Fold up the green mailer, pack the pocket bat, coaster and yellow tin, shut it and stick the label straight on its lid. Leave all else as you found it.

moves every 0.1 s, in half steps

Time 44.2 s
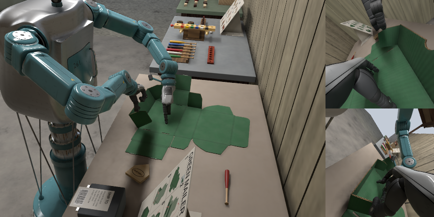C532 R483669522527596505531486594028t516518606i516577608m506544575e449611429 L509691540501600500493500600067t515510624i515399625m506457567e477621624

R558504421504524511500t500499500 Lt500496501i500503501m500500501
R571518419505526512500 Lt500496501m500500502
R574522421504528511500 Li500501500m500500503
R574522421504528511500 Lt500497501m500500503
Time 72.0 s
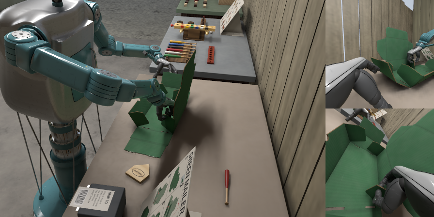C532 R509683518501600499575500566000t518537607i519550609m506545561e459605444 L507680611490562422416537540096t513529615i521397625m504394625e427646639

hold
hold
R496510502 L500508482491494489500
R494512500 L495512462482488477500
L489496451486488483500
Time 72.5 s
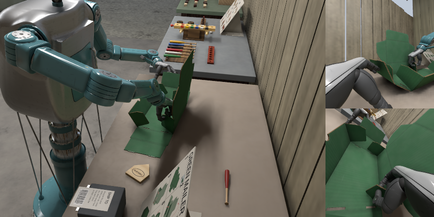C532 R508684518502600499575500566000t518537607i519550609m506545561e459606444 L507681605500557418418547533096t513529615i521397625m504394625e424650635

L484474447492492494500
R497508500 L483466439496494499500e451508490
L480470431
L478480427497496500500
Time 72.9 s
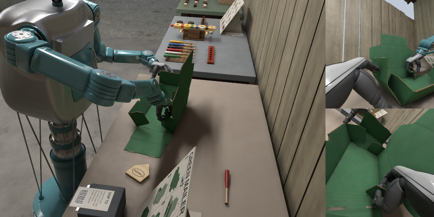C532 R508684518502600498575500566000t518537607i519550609m506545561e459606444 L503675592504555416418549528096t513529615i521396625m504394625e414652632

L478490430497494500500
L480496436497494500500
L482500446497494500500
L488504458497494500500
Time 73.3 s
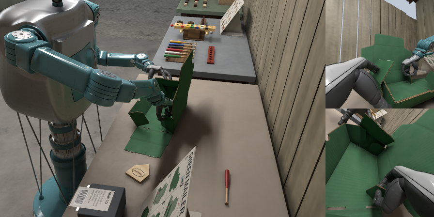C532 R508684518502600498575500566000t518537607i519550609m506545561e459606444 L499674580508553416416550523096t513529615i521396625m504394625e406655626

L492504470497494500500
L496502483
hold
L501502498
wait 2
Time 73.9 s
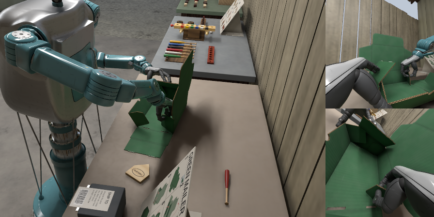C532 R508684518502600498575500566000t518537607i519550609m506545561e459606444 L498674577510552415416550520096t513529615i521396625m504393625e404656624

Lt501495503
Lt502486507
Lt503479508
Lt504473507
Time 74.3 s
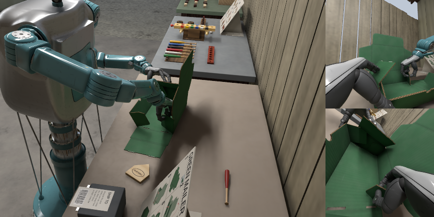C532 R508684518502600498575500566000t518537607i519550609m506545561e459606444 L498674577510552415416550521096t515514622i521396625m504393625e404656624

Lt505464505
Lt507457500
Ri506479477 Lt507458496
Lt507463493
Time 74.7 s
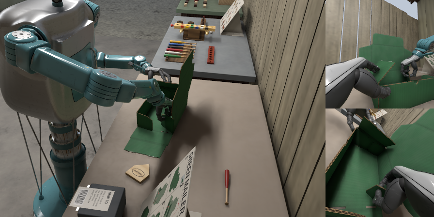C532 R508684518502600498575500566000t518537607i519550609m506545561e459606444 L498674577510552415416550521063t521471624i521395625m504392625e404656624

Lt505476493
Lt502491496m500503501
hold
hold
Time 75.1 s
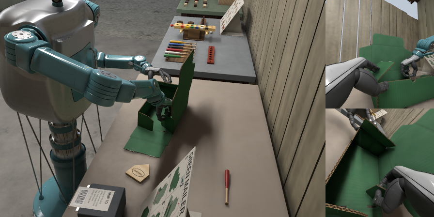C532 R508684518502600498575500566000t518537607i519550609m506545561e459606444 L498674577510552415416550521057t523464622i521394624m504390625e404656624

Lt497518503
L500504500510520488500t494532503
L499510502525552467500t493537502
L500514503532564462500t493528500
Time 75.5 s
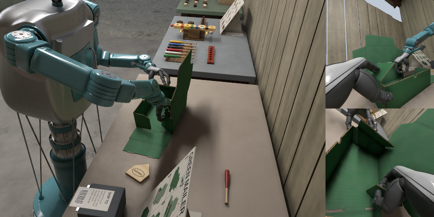C532 R508684518501600498575500566000t518536607i519550608m506545561e459606444 L498675578500560420431558544086t518495625i521396625m503393625e410655626

L500510500532548477500t499503500
L498506496526526493500t503486500
Lt504480500
Lt503485500
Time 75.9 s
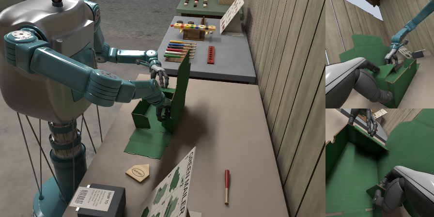C532 R508684518501600498575500566000t518536607i519550608m506545561e459606444 L497676578493571430444555561077t519485625i521396625m504392625e420653632

R500500500500500500500 L500500500500500500500
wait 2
Lt501498500
Lt500496499
Lt500495498
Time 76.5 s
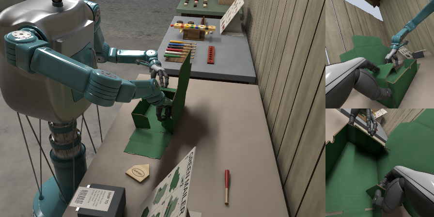C532 R508684518501600498575500566000t518536608i519550608m506545561e459606443 L498676578494571429444556561072t520481625i521396625m504392625e419653632

R500506503 L500506494513506503500t500494498
R496510505 L499510489529514506500t500496498
R495514506502498501500 L500510487538516508500t500498499
R495516503 L502510488541512511500t500500499
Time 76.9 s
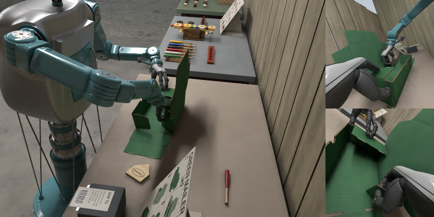C532 R508684518502600498575500566000t518536608i519550608m506545561e459606444 L497677577487580442447544572069t520477623i521396625m504391624e424650636

R496514502 L502512491544506513500t500501500
L502514491544502519500
L501518493543498523500
L501524496545494527500
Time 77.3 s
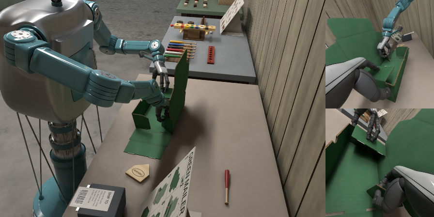C532 R508685518502600498575500566000t518536608i519550608m506545561e459606444 L498676576480591464446520582074t520478623i521396625m510383621e431644641

L500528497544492529500t500499499
R504502501500500500500 L504504501496502499500
L503510503485504493500t500498499
hold
